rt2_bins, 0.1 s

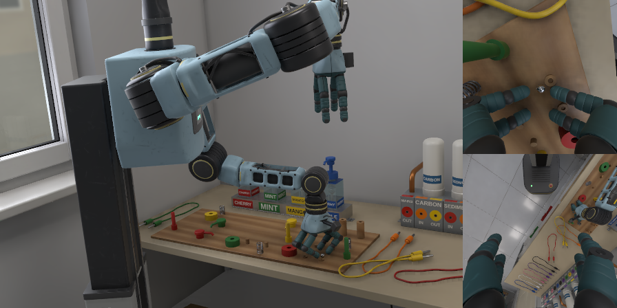R 411 -18 1257, 0 0 -100, 0 100 0, 112, tips 19 -66 131, 19 66 131, -19 66 131, -19 -66 131. L 396 229 805, -1 0 -100, -85 -52 1, 24, tips 19 20 109, 19 -20 109, -19 -20 109, -19 20 109. Base. Camera 234 -1265 1482, -4 97 -24, 100 2 -8

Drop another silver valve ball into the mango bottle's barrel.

0 128 128 128 128 128 128 0 128 128 128 128 128 128 128 128 128 128 128 128 128 128 128 128 128 128 200 128 128 128 128 128 128 128 128 128 128 128 128 128 128 128
